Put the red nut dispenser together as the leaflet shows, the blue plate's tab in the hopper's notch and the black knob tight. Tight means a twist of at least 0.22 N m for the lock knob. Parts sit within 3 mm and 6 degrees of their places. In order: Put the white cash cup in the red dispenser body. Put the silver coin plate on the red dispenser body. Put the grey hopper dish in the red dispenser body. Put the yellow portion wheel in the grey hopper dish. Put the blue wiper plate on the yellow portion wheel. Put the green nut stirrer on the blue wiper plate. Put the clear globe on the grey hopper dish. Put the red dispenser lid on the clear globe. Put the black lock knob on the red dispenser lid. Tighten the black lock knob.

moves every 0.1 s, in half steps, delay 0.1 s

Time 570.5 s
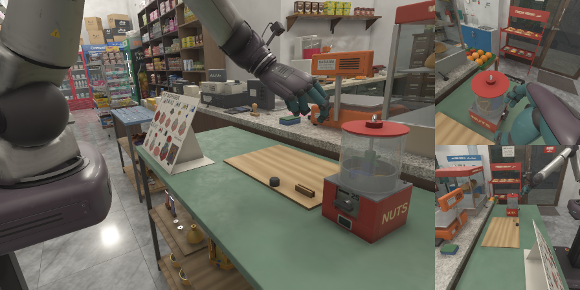C518 R548531395538589526559498419052t515515624i524582625m506581625r490541565l479539559e470441338

R454562587476468526500t500503500r500500501
R466574591476468526500t500511499i499495500m500494499r500501498l500501498
R478584596474468525500t500499500i500499500m500499500r500501500l500500501
R485590599472468524500t500497500l500500501
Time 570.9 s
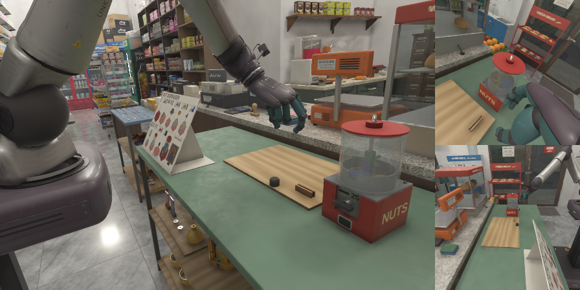C518 R540542409519596518573498432039t515522624i523576625m506575625r490540565l479539558e479447345

R492596600472468521500
R495602597475470521500
R496610583479472516500m500501500
R496616559485480511500
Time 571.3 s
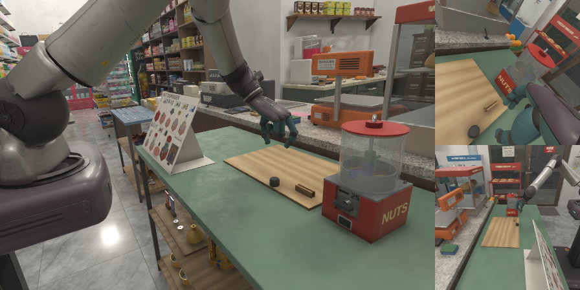C518 R538558425504600505584499446045t515517624i524577625m506577625r490541566l478539560e491460359

R496614536492488506500
R497598516
R499572504
R498540499
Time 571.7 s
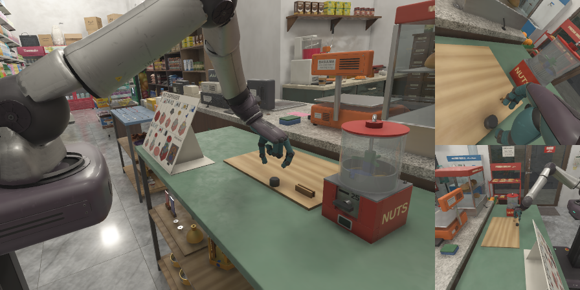C518 R538576431500600500588500452046t515517624i524577625m506577625r490541566l478539560e497473370

hold
hold
hold
hold
hold
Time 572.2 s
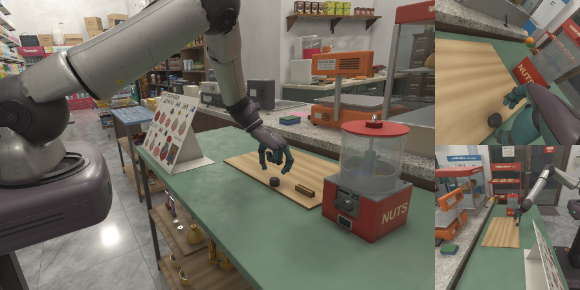C518 R538580431500600500588500452046t515517624i524577625m506578625r490541566l478539560e498476371

R500514497
R500528497t500501500m500499500
R500540497i500499500e514532509
R498542499
R498540499
